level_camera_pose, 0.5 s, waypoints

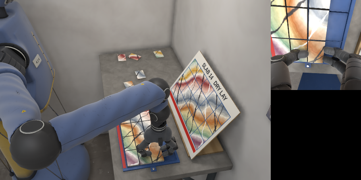R 78 951 656, 0 100 1, 98 0 17, 41, tips 0 -33 159, 15 31 160, -15 31 161. Base. Camera 1810, -1 66 75, 100 1 0
R520738414500600501598500517041t500500500i500500500m500500500 B500500500

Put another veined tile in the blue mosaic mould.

R520738414500600501598500517050t500495500i500504501m500504500
